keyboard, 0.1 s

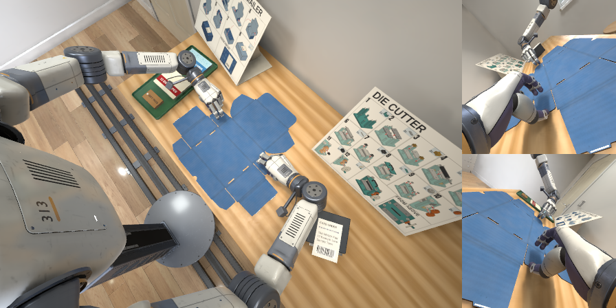R 80 771 195, -27 91 33, -58 -42 70, 40, tips 17 20 124, 24 75 125, 6 75 125, -10 40 66, -21 39 60. L -119 770 432, 27 91 -32, -58 42 70, 41, tips 15 -19 125, 24 -75 125, 6 -75 125, -10 -40 66, -21 -39 59. Base. Camera 798, -6 95 31, 100 7 0

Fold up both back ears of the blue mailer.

R> a2 f1 w4 thumb -1 0 0 L> d3 s4
